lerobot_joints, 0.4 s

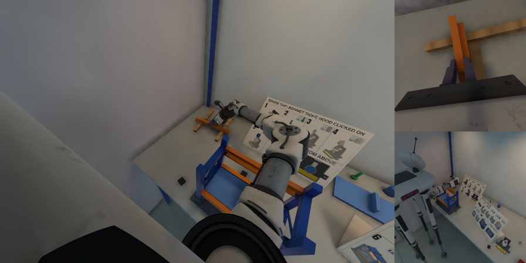R joints 15 93 -113 66 -42 46 -60, 849 309 45, 0 61 -79, 100 0 -1, 17. Torso joints 668. Base. Head 32 46. Camera 239 42 641, 59 36 -72, 52 -85 0
{"j1.pos": 14.8, "j2.pos": 93.3, "j3.pos": -113.2, "j4.pos": 66.0, "j5.pos": -42.0, "j6.pos": 46.0, "j7.pos": -60.5, "grip.pos": 16, "t1.pos": 667.9, "forward.pos": 0.0, "left.pos": 0.0, "turn_left.pos": 0.0, "pan.pos": 31.5, "tilt.pos": 45.9}

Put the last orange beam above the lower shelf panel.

{"j1.pos": 15.2, "j2.pos": 94.8, "j3.pos": -112.7, "j4.pos": 67.0, "j5.pos": -41.8, "j6.pos": 46.6, "j7.pos": -59.6, "grip.pos": 0, "t1.pos": 668.0, "forward.pos": -0.2, "left.pos": -0.2, "turn_left.pos": 0.0, "pan.pos": 31.5, "tilt.pos": 45.9}
